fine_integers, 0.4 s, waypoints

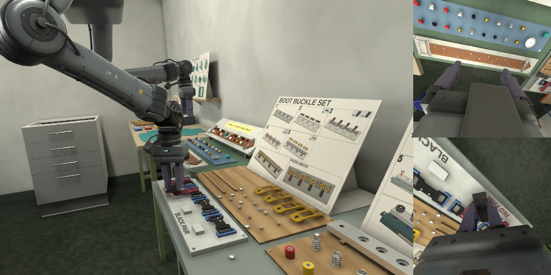R 160 -211 849, 0 -1 -100, -80 60 0, 27. L 351 303 1003, 0 0 -100, 0 -100 0, 94. Base. Camera 28 -943 1130, 31 93 -20, 94 -33 -7
15976,-21095,84927,14081,-28064,81,2677,35051,30325,100252,31415,3,2,9400,0,0,0

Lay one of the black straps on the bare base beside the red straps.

16562,-24091,85338,22163,-22236,32,1775,35047,30307,100247,31416,2,1,9400,-3,13,-1
